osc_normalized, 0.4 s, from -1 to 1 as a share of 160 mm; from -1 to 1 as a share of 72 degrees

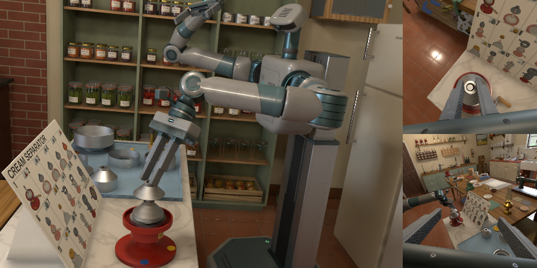R 464 -52 598, 55 77 -33, 73 -63 -27, 128. L 678 612 206, 43 29 -85, 56 -83 0, 26. Base. Camera 801 1526 601, -25 -93 -28, -97 23 9

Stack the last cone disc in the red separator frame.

[0.000, 0.000, 0.000, 0.000, 0.000, 0.000, -1.00, 0.001, 0.003, -0.143, 0.000, 0.000, 0.000, 0.74, 0.000, 0.000, 0.000]
